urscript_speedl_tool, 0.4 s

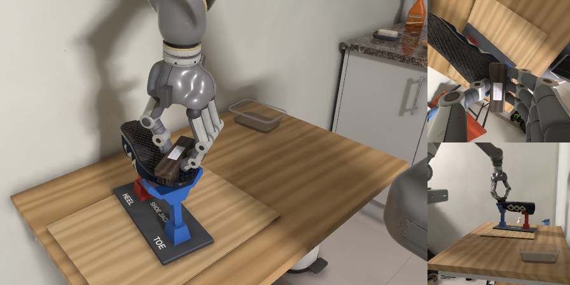R -65 354 608, -7 99 11, 93 11 -34, 28, tips 0 -28 176, 30 23 178, 0 23 177, -30 24 177. Base. Camera 588, 0 49 87, 100 1 0

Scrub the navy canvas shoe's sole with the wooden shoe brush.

speedl(in_tool([-0.002, 0.001, -0.001, 0.00, 0.00, 0.00]), a=5)
rq_move(233)
set_thumb([0.000, 0.000, 0.000])
set_index([0.000, 0.000, 0.000])
set_middle([0.000, 0.000, 0.000])
set_ring([0.000, 0.000, 0.000])
set_base([0.000, 0.000, 0.000])
